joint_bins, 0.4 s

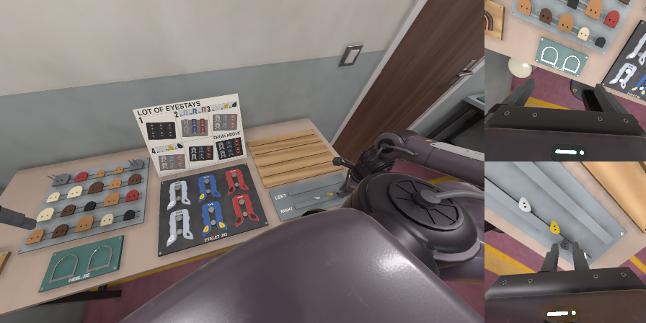R joints 83 127 -111 114 -64 -7 -133, 158 -543 33, 0 0 -100, 47 -88 0, 24. L joints -22 131 22 107 -71 34 129, 445 360 274, 0 0 -100, 0 -100 0, 110. Torso joints 797. Base. Head -31 53. Camera 116 -40 633, 52 -32 -80, -52 -85 0

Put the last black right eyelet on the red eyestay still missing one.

127 124 121 125 135 127 124 56 128 128 128 128 128 128 128 255 128 128 128 128 128 128
